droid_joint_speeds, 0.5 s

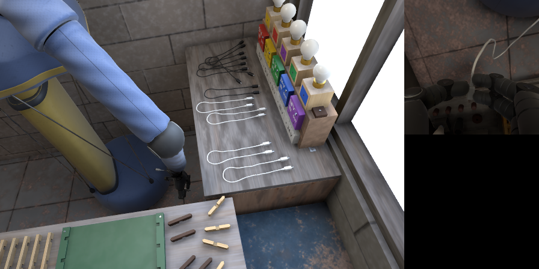R joints 31 35 -121 67 -9 -26 59, 304 -363 255, 5 -4 -100, 50 87 -1, 4, tips 0 -15 159, 15 9 159, -15 13 160. Torso joints 823. Camera 297 -1047 1683, 14 57 -81, 93 -36 -10

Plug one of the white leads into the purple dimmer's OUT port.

[0.00, 0.00, 0.00, -0.01, 0.00, 0.00, 0.00, 1.00, 0.000, 0.000, 0.000, 0.000, 0.000, 0.000, 0.000, 0.000, 0.000, 0.087]
